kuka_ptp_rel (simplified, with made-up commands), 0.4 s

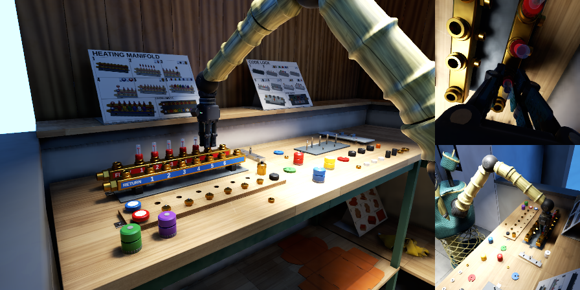R joints 146 14 -41 88 15 -58 -88, 651 -695 982, 0 0 -100, 62 -79 0, 20. Torso joints 494. Base. Camera 555 282 1218, 6 -97 -25, -100 -6 0

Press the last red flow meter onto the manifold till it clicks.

PTP_REL {A1 0.41, A2 -0.09, A3 -0.11, A4 -0.04, A5 -0.24, A6 -0.34, A7 0.10}
GRIP(0.3)
